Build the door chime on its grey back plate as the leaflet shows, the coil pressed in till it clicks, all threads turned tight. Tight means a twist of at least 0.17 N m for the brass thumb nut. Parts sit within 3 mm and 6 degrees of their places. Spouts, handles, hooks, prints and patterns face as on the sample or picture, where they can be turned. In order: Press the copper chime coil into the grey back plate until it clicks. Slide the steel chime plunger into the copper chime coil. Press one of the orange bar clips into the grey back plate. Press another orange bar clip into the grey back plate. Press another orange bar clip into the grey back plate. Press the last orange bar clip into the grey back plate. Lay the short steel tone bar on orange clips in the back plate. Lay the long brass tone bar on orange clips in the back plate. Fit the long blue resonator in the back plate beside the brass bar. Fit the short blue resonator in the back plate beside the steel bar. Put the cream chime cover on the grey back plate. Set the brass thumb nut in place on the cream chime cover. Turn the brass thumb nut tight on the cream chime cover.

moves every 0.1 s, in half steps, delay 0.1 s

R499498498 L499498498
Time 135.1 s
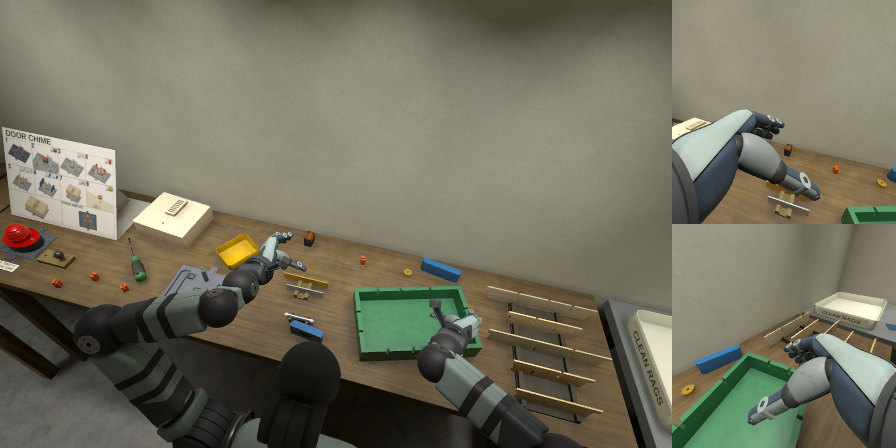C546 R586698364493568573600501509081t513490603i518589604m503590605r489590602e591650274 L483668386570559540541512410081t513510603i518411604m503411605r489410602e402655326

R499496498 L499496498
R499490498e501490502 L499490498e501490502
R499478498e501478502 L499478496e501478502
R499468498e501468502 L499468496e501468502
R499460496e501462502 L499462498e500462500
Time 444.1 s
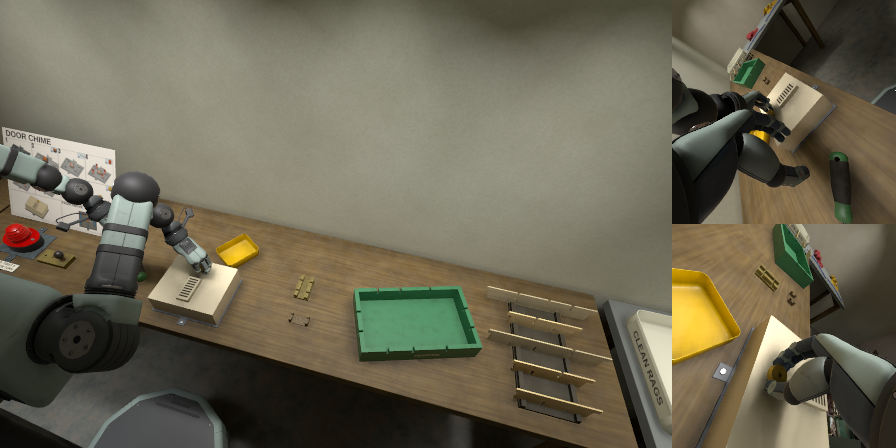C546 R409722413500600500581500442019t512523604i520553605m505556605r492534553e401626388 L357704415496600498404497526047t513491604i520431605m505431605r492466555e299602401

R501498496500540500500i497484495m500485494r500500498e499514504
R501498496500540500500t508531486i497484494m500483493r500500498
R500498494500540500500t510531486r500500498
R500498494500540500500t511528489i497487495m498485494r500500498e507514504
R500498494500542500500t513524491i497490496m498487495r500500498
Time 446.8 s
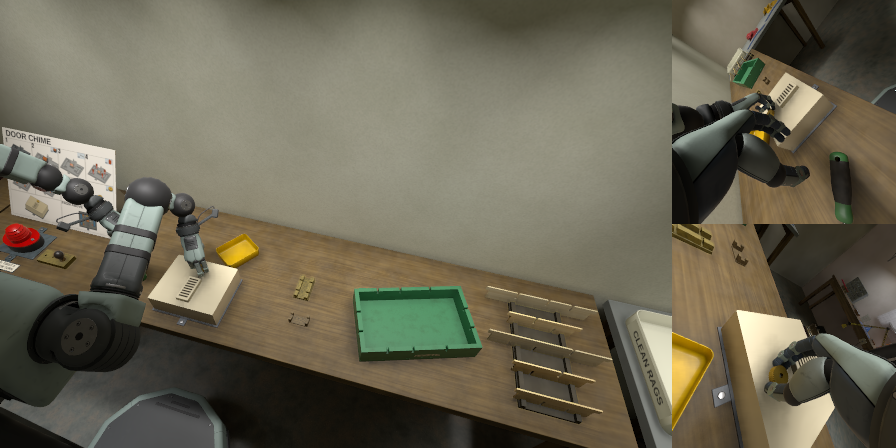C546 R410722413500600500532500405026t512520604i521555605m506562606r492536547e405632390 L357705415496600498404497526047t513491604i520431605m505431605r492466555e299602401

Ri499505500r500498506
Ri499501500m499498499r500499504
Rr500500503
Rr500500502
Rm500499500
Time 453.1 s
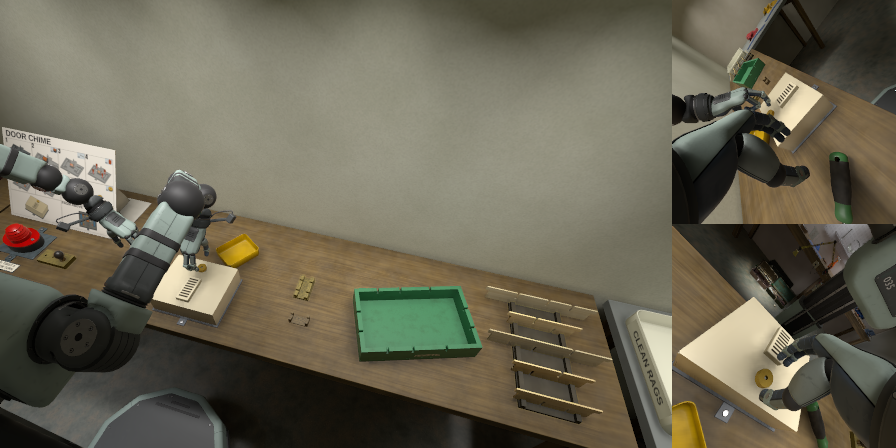C546 R410712413500600500463501407045t512511604i520568605m505568605r492534556e425630387 L357704415496600498404497526047t513491604i520431605m505431605r492466555e299602401

R499428496e474446486
R501442496e474458488
R501464496
R501484496
hold
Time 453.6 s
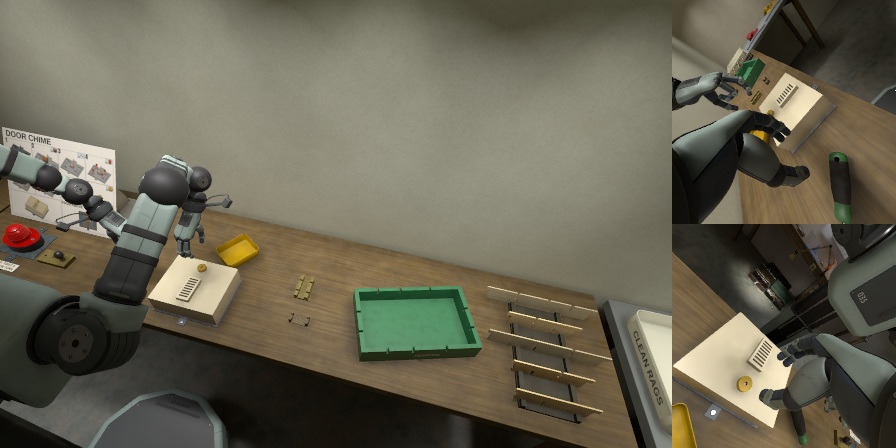C546 R410698413500600501463501407045t512511604i520568605m505568605r492534556e421618383 L357704415496600498404497526047t513491604i520431605m505431605r492466555e299602401

hold
hold
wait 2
R497500497
hold
hold
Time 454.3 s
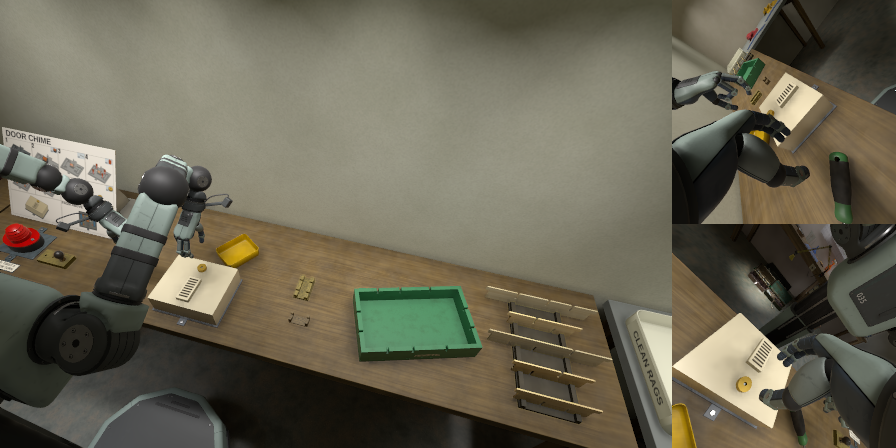C546 R409698413500600501463501407045t512511604i520568605m505568605r492534556e421618383 L357704415496600498404497526047t513491604i520431605m505431605r492466555e299602401

hold
hold
hold
hold
hold
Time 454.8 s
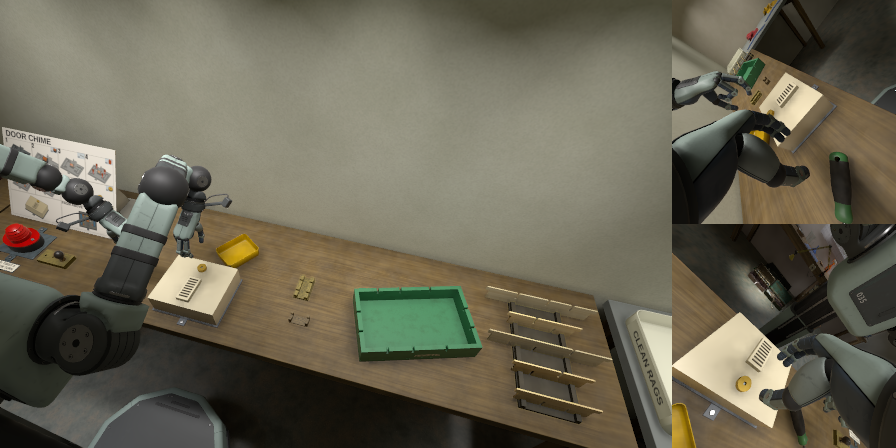C546 R409698413500600501463501407045t512511604i520568605m505568605r492534556e421618383 L357704415496600498404497526047t513491604i520431605m505431605r492466555e299602401

hold
hold
hold
hold
hold
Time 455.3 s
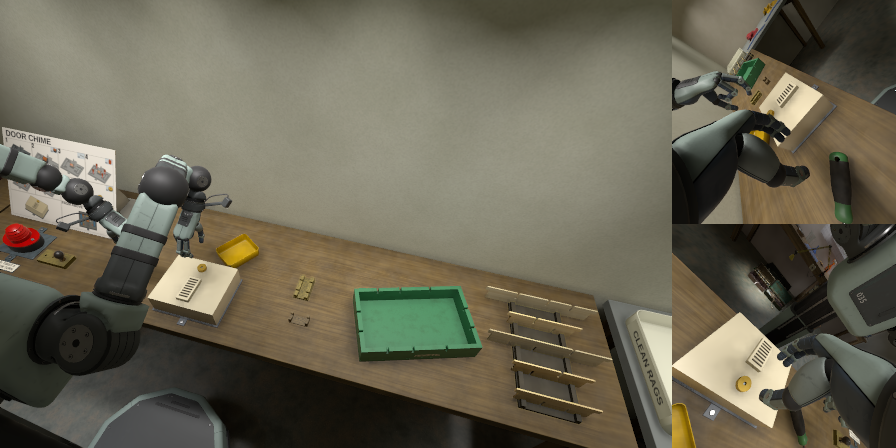C546 R409698413500600501463501407045t512511604i520568605m505568605r492534556e421618383 L357704415496600498404497526047t513491604i520431605m505431605r492466555e299602401

done
